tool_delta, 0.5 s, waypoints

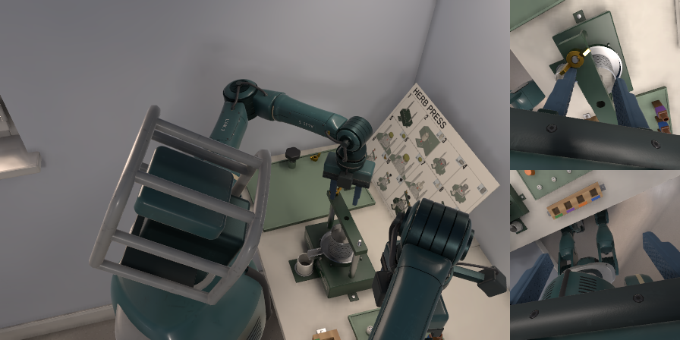R 189 640 315, 0 100 0, 6 0 -100, 110. L 212 935 794, 2 100 -1, 93 -2 -36, 45. Base. Camera 1151, -1 73 69, 100 1 0

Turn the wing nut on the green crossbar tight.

R499500500 L520484500501500500501 B500500500
